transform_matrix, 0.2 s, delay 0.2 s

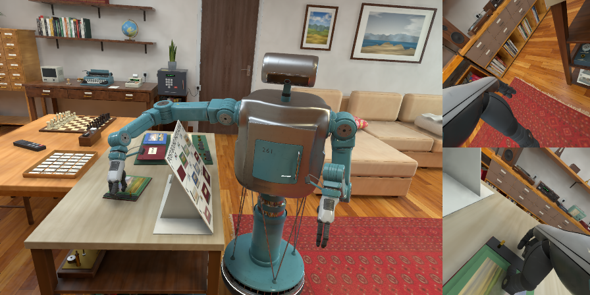R 477 -556 810, -2 10 -100, 98 19 0, 25, tips 16 19 106, 17 74 107, 6 44 74. L 368 195 760, -17 0 -99, -99 0 17, 96, tips 15 12 123, 21 -106 124, 4 -106 125. Base. Camera 1285 31 1388, -91 -22 -36, -26 96 6
right matrix: -0.186 0.982 -0.021 0.477 0.978 0.187 0.096 -0.556 0.099 -0.002 -0.995 0.810; gripper: 0.025; thumb: 0.016 0.019 0.106; index: 0.017 0.074 0.107; middle: 0.006 0.044 0.074
left matrix: 0.000 -0.986 -0.167 0.368 -1.000 0.001 -0.002 0.195 0.002 0.167 -0.986 0.760; gripper: 0.096; thumb: 0.015 0.012 0.123; index: 0.021 -0.106 0.124; middle: 0.004 -0.106 0.125
base: 0.000 0.000 0.000

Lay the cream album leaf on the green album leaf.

right matrix: -0.131 0.991 -0.014 0.447 0.986 0.132 0.097 -0.557 0.098 -0.001 -0.995 0.851; middle: 0.006 0.043 0.074
